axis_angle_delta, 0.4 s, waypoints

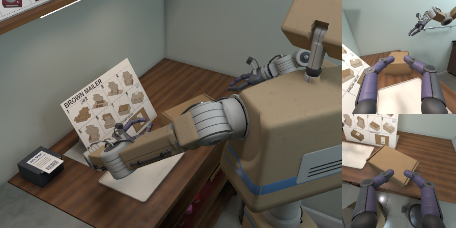R 526 -66 220, 54 61 -57, 76 -65 2, 22, tips 0 -20 146, 0 19 146. L 461 324 175, 41 -91 11, -91 -42 -6, 20, tips 0 19 146, 0 -18 147. Base. Camera -670 636 1058, 76 -28 -58, -34 -94 0

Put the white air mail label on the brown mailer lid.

right position: 0.0 0.0 0.0; rotation: 0.96 -0.01 -0.30 0.1; gripper: 2.2; thumb: 0.0 0.0 0.0; index: 0.0 0.0 0.0
left position: -4.4 9.6 0.6; rotation: -0.53 -0.20 0.83 25.6; gripper: 2.0; thumb: 0.0 0.0 0.0; index: 0.0 0.0 0.0
base: 0.0 0.0 0.0
